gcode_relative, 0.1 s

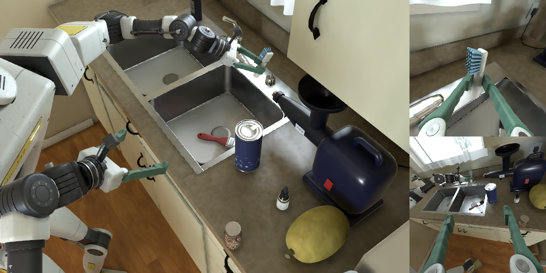R 448 47 1290, 34 78 -52, 88 -46 -13, 124. L 679 676 1036, 86 12 -50, 10 -99 -7, 21. Camera 749 -482 2066, -16 60 -78, 98 20 -5

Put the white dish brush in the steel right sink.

T2 G91 G1 X-8.4 Y-5.2 Z-3.0 A0.2 B3.8 C-1.4 S0.0
